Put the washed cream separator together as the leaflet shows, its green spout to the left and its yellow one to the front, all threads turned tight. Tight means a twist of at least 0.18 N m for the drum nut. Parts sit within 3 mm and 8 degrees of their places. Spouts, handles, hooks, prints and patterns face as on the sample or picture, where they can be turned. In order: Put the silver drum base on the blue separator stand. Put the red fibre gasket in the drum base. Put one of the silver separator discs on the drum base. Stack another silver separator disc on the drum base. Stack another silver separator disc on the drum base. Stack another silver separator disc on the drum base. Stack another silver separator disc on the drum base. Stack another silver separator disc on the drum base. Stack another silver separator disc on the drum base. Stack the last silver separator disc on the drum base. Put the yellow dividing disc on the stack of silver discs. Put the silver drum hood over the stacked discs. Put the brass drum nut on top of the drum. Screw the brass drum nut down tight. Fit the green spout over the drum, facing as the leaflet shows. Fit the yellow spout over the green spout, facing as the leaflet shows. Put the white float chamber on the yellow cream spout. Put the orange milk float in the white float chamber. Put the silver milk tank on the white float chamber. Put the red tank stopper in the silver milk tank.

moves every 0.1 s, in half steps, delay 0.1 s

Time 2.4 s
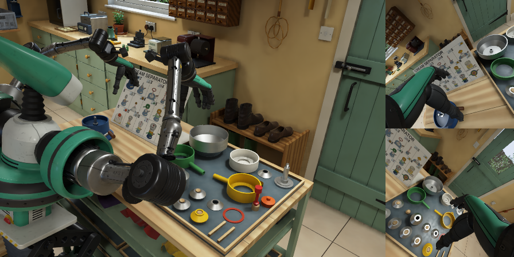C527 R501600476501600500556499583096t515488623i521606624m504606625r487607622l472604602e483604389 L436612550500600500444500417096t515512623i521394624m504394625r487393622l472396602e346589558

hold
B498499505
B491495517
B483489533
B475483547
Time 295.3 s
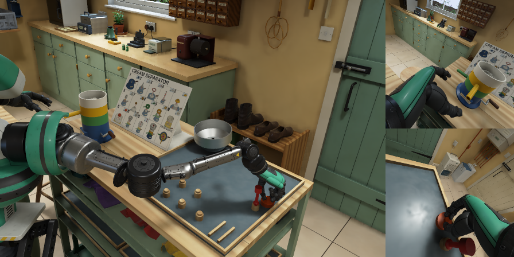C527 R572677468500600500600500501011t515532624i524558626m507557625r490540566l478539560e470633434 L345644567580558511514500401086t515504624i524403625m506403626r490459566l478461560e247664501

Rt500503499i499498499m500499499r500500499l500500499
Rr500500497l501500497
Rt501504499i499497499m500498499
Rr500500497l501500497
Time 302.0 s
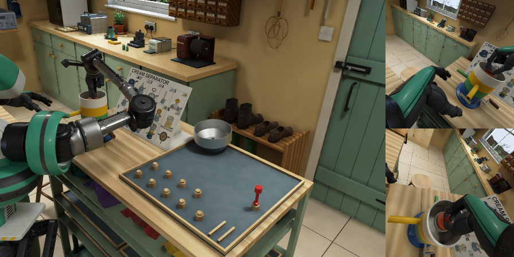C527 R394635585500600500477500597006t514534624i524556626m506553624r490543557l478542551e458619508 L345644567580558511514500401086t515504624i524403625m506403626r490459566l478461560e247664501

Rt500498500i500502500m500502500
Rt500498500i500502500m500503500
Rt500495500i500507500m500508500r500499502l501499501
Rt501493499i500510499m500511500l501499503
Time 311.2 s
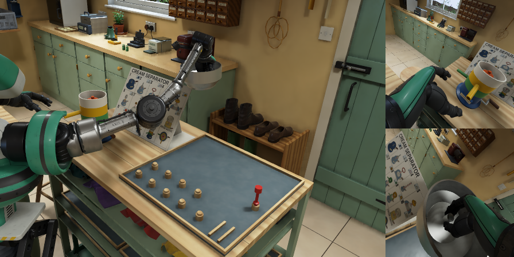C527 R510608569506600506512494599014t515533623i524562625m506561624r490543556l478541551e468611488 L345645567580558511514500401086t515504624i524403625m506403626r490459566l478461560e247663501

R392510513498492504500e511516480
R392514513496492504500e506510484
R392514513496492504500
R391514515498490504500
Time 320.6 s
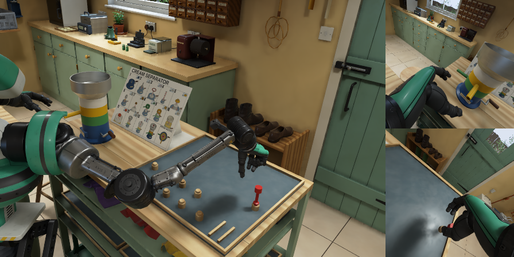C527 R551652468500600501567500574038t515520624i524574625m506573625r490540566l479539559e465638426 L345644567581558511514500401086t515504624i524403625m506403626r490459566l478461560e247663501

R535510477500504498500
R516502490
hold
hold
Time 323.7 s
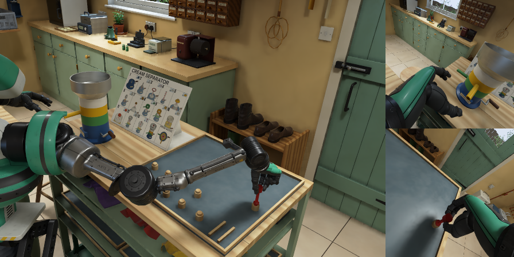C527 R560664462500600500569500572017t515532624i524565626m506562625r491540564l479539557e467639429 L345644567580558511514500401086t515504624i524403625m506403626r490459566l478461560e247663501

Ri499492497m499492497r500500497
Ri499492498l500500498
Rr500500497l500500498
R500496500
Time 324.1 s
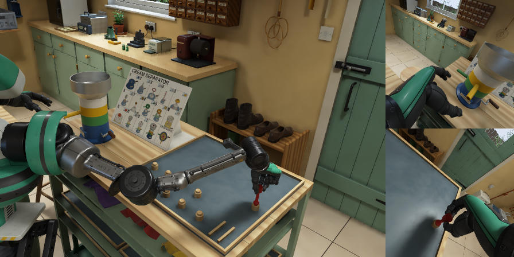C527 R560664462500600500569500572016t515532624i524564625m506561625r491540561l479540555e467639429 L345644567580558511514500401086t515504624i524403625m506403626r490459566l478461560e247663501

R500480500m500494498r499501497l500501498
R498462500
R490440506500496500500
R480426513500494500500r500501499l500501499
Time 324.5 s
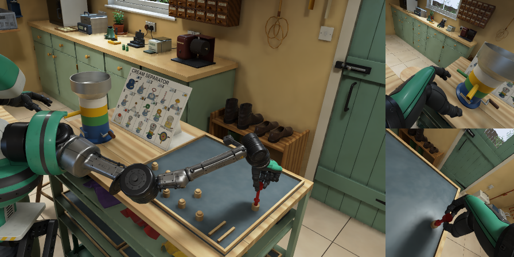C527 R560660462500600500569500572016t515532624i524564625m506561625r490541558l479541553e467637429 L345644567580558511514500401086t515504624i524403625m506403626r490459566l478461560e247663501

R459424529500492500500
R441428542500490502500
R426438552500488502500r500501499l500500499
R418448558500486502500e492512490
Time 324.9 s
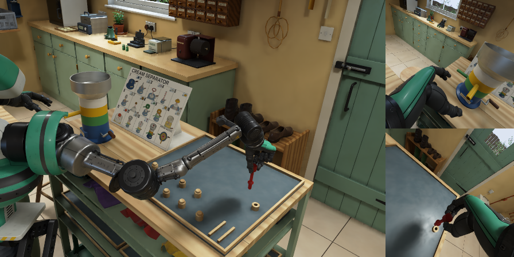C527 R550643470500600500564500577016t515532624i524564625m506561625r490542557l478542552e467633427 L345644567580558511514500401086t515504624i524403625m506403626r490459566l478461560e247663501

R414458561500484502500
R414462563500484502500
R412466563500484502500
R412468561500482502500
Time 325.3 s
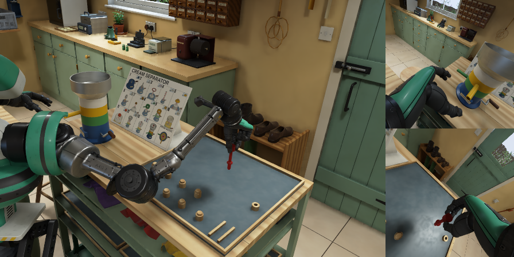C527 R535635481500600499556500583016t515532624i524564625m506561625r490542556l478541551e466635426 L345644567580558511514500401086t515504624i524403625m506403626r490459566l478461560e247664502

R412468561500482502500
R412466563502482502500
R412466563502480502500e513496524
R412466563500478502500e515494528
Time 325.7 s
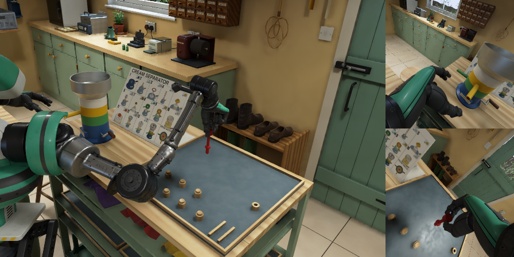C527 R514626497500600500544500590016t515532624i524564625m506561625r490542556l478541551e467635429 L345644567580558511514500401086t515504624i524403625m506403626r490459566l478461560e247664502

R412468563500480500500e517490535
R412468563500480500500
R414468563500478502500
R414466563500478502500
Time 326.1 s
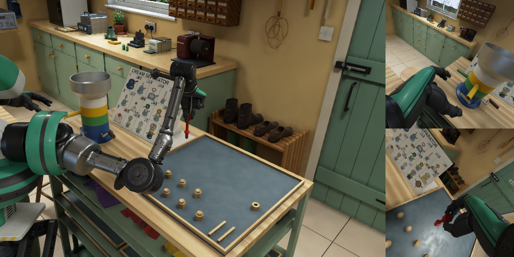C527 R495619510501600499529500596016t515532624i524564625m506561625r490542556l478541551e471632436 L345644567580558511514500401086t515504624i524403625m506403626r490459566l478461560e247664502

R414466561500478502500
R414466559500480502500
R414466561502480500500
R414468563502478500500t500513496r500501500
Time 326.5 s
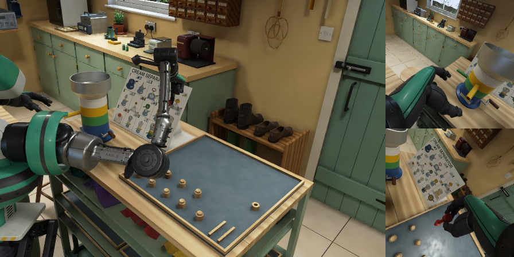C527 R479613522500600499516501599016t515532624i524564625m506561625r490542556l478541551e474628445 L345644567580558511514500401086t515504624i524403625m506403626r490459566l478461560e247664502

R414466561500478502500
R414466561500480502500
R414466561500480500500
R414468561500480500500
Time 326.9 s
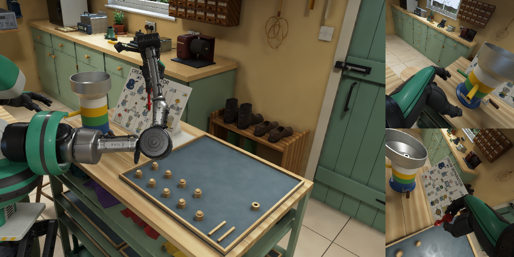C527 R460605536500600499500501600016t515532624i524564625m506561625r490543556l478541551e475622462 L345644567580558511514500401086t515504624i524403625m506403626r490459566l478461560e247664502

R414466561502480500500e481468585
R414466561502480500500e478468579
R414466561502482500500
R414468561500482502500
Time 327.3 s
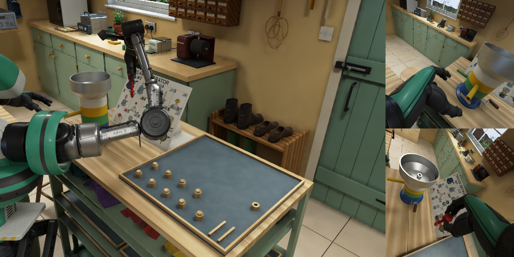C527 R440597552500600500483500599016t515532624i524564625m506561625r490543556l478541551e470613486 L345644567580558511514500401086t515504624i524403625m506403626r490459566l478461560e247664502

R414466563500482502500
R414466563502484500500
R414466561502486500500
R412468561502486500500
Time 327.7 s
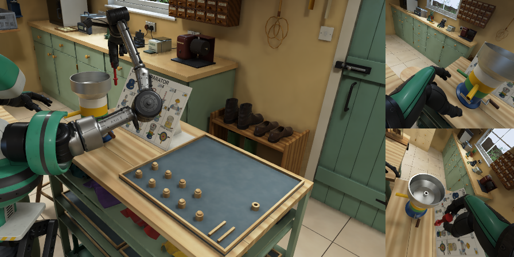C527 R423591564500600499472501596016t515532624i524564625m506561625r490543556l478541551e462608499 L345644567580558511514500401086t515504624i524403625m506403626r490459566l478461560e247664502

R412474561500486500500e436462554
R412482563500488500500
R416502559502488500500
R424528554502490500500
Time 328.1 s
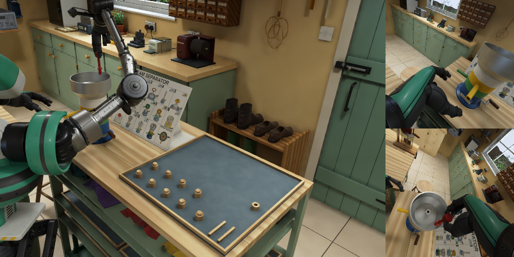C527 R402586579500600499462501592016t515532624i524564625m506561625r490543556l478541551e444599515 L345644567580558511514500401086t515504624i524403625m506403626r490459566l478461560e247664502

R455558533502494502500
R486578512
R502568500
R504544498
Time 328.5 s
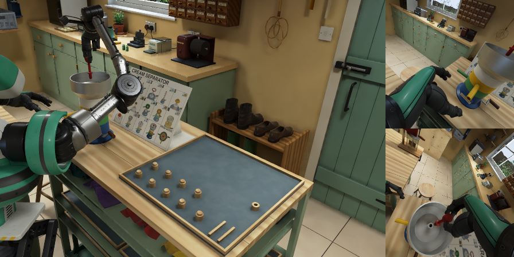C527 R393597586500600499458501591016t515532624i524564625m506561625r490543556l478541551e445604517 L345645567581558511514500401086t515504624i524403625m506403626r490459566l478461560e247664502

R500520498
R498506498500498500500
hold
hold
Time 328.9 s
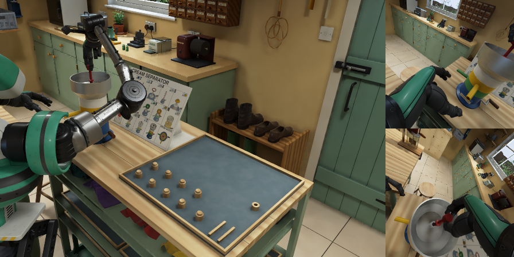C527 R394603585500600500458500591016t515532624i524564625m506561625r490543556l478541551e447608516 L345644567580558511514500401086t515504624i524403625m506403626r490459566l478461560e247664501

hold
Rt501512496i498491497
hold
hold
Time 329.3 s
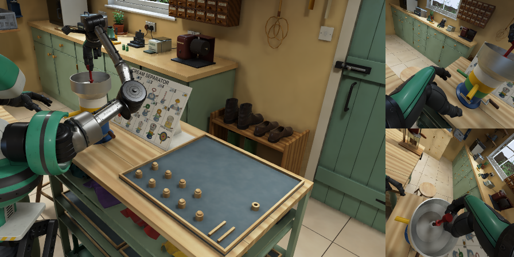C527 R394603585500600500457500590016t515532624i524564625m506561625r490543556l478541551e447608516 L345644567580558511514500401086t515504624i524403625m506403626r490459566l478461560e247664501

R502506496506500502500t502520493i498489496m500491496
R502514494510500506500t502526490i498486495m500489494e529514479
R502514494t503527490
R502510496502500502500i498486495m500489495
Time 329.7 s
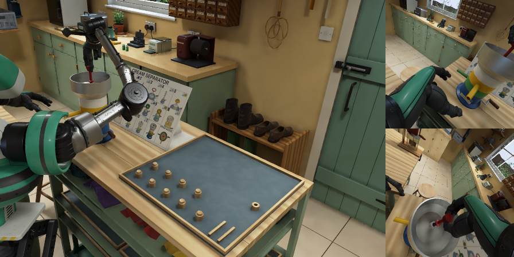C527 R394604585498600504457496590015t514532624i523563625m506560625r490543556l478541551e450610514 L345644567581558511514500401086t515504624i524403625m506403626r490459566l478461560e247663501

R500510498
R500508500
R500504500
hold
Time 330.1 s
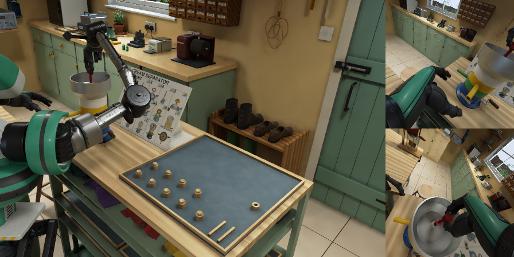C527 R394606585497600504457495590015t514532624i524563625m507560625r490543556l478541551e452611513 L345645567580558511514500401086t515504624i524403625m506403626r490459566l478461560e247663501

hold
R498506500
R498516500
R500522500500500500500
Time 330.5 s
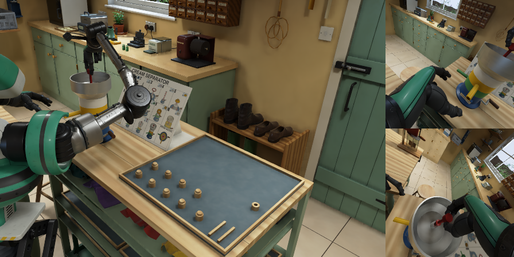C527 R394607585497600505457494590015t514532624i524563625m507560625r490543556l478541551e452612513 L345644567580558511514500401086t515504624i524403625m506403626r490459566l478461560e247663501

R502526500
R502526500
R500526502
R500524502
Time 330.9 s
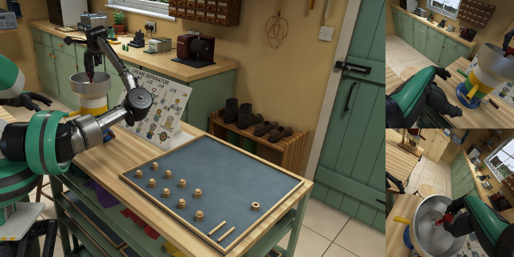C527 R394611584497600505457494590015t514532624i524563625m507560625r490543556l478541551e454613512 L345644567580558511514500401086t515504624i524403625m506403626r490459566l478461560e247663501

R500522502
hold
hold
hold
R500506500
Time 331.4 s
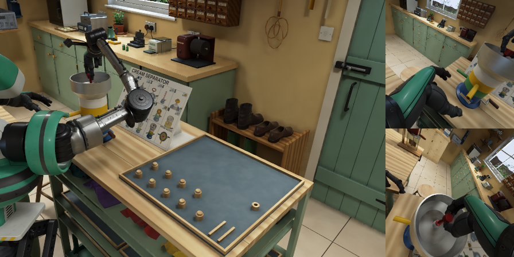C527 R394612585496600506457493590015t514532624i524563625m507560625r490543556l478541551e454614511 L345644566581558511514500401086t515504624i524403625m506403626r490459566l478461560e247663501

R500500500t503520493i498489496m499491496
R500500500t501507498i499496499m500497499
Rt500499500i500501500m500501500
Rt500499500i500501500
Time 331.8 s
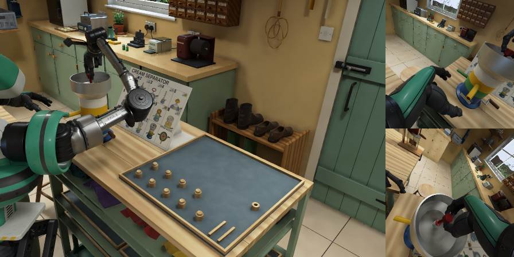C527 R394612585497600505457494590017t514531624i524564625m506561625r490543556l478541551e454614512 L345644567580558511514500401086t515504624i524403625m506403626r490459566l478461560e247663501

Rt500499500i500502500m500502500
R500500500t500498500i500502500m500502500
Rt500494500i500505500m500507500r500499501l500499501
Rt500490500i500509500m500512500r500500503
Rt501492500i500506500m500509500r500499504l501498505
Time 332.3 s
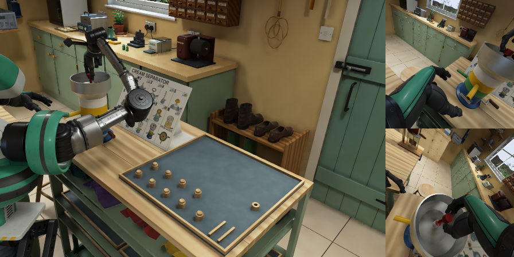C527 R394612585497600505457495590027t514526624i524569625m506567625r490542557l478541551e454614512 L345644567580558511514500401086t515504624i524403625m506403626r490459566l478461560e247663501

Rt501496500i500502500l501499504
Rr500497504
Rr500498504l500500502
hold
